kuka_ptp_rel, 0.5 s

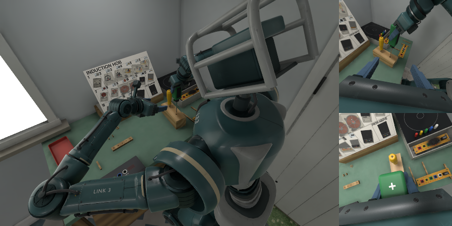R joints 114 51 -99 130 80 -91 96, 418 -199 985, 44 -13 -89, -32 -95 -1, 42. L joints 83 49 -74 125 105 -42 -15, 377 -7 1024, 7 -86 -50, -100 -9 0, 86. Torso joints 317. Base. Camera -60 383 1488, 50 -55 -67, -75 -66 -3

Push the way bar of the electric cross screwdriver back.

R: PTP_REL {A1 -4.20, A2 -0.26, A3 -2.48, A4 1.49, A5 -5.67, A6 1.89, A7 3.22}
R: GRIP(32.0)
